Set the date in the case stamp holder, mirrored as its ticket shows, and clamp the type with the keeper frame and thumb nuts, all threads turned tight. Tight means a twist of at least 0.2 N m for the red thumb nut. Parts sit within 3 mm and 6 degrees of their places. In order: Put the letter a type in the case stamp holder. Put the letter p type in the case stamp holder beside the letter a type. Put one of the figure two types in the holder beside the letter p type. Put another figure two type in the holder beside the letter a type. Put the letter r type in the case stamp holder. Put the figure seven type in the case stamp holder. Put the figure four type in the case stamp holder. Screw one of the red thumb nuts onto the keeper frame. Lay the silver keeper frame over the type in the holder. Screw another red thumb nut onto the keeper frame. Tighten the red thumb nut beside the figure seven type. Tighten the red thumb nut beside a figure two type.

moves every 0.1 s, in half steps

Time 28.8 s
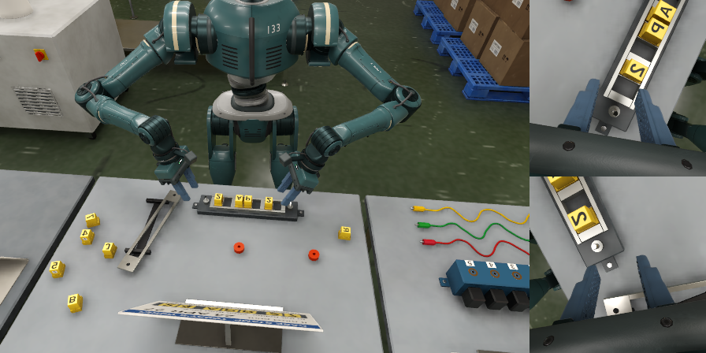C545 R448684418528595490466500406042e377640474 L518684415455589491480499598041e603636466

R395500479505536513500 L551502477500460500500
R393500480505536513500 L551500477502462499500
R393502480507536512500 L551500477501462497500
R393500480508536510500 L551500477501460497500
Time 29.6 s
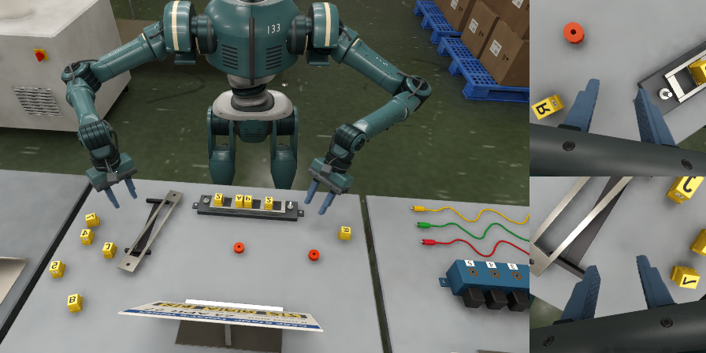C545 R404684410508599491424500436042e368631483 L540684406468590470430499571041e611633475

R393506480510536509500 L551500476502462499500
R402522481512534508500 L553502477502460499500
R418536483509532507500 L551504477502460499500
R444540490507524506500 L551510477502460499500
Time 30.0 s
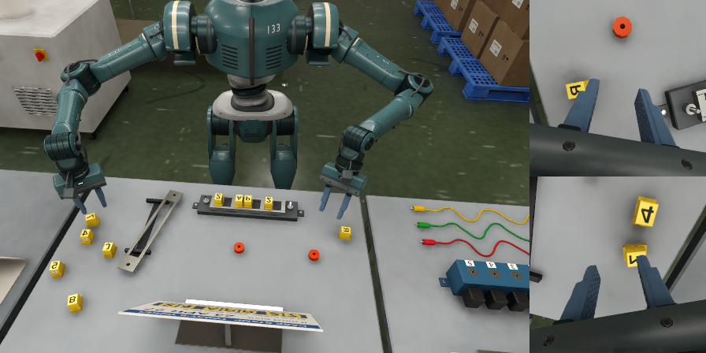C545 R384688406502600498410501457042e369631481 L551685401479590463413499549041e613633477

R468532496504514505500 L548514479500462500500
R488518498503506501500 L542524481499462498500
L536530483501464497500
L524528490502474499500
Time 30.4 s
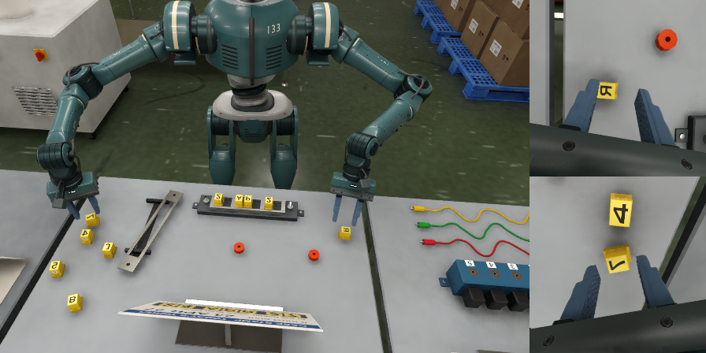C545 R379692405501600500407501463042e370632480 L559689397490591459403500523041e613634477

L513518495500484500500
R500500500 L504510499500492500500
hold
hold
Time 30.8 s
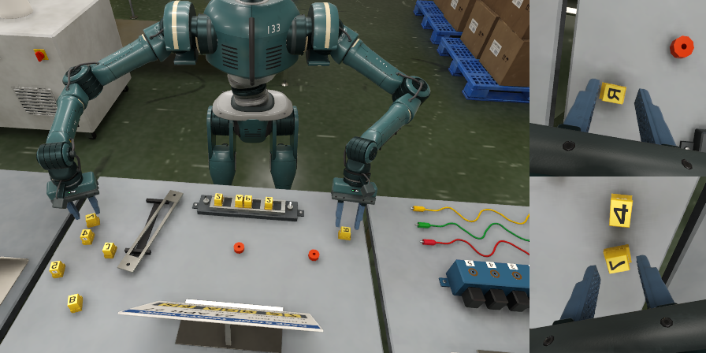C545 R379692405500600500407500463042e370632480 L561692397493591459401500516041e612636477

hold
R501506502501502502500 L503506501
R500516504501504502500 L504514500
R500528504 L504528500
R501534502500502500500 L500534500498500501500
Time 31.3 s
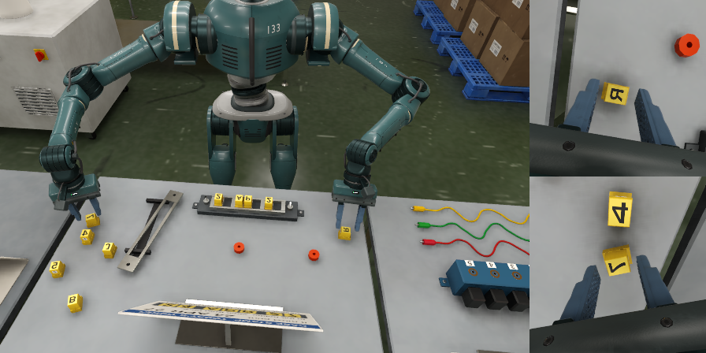C545 R379695406499600500407500464042e370633480 L562695397493591459401500516041e612636478

R500530500 L500530500
R500520500 L500520500e499500498
R500510500 L500510500
hold
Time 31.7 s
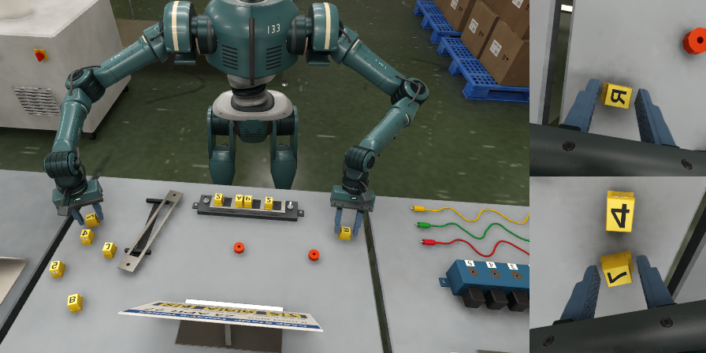C545 R379700406500600500406500465042e371635480 L562699397493591458401500516041e612637478

hold
R500498500500500500460 L500500500500500500460
R500498500500500500460
R500500500500500500462
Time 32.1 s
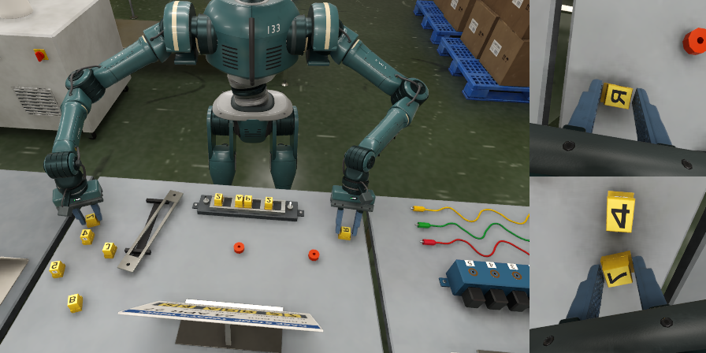C545 R379700406500600500406500465029e371635480 L562699397493590458401500516031e612637478

R500500500
hold
hold
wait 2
R500486500
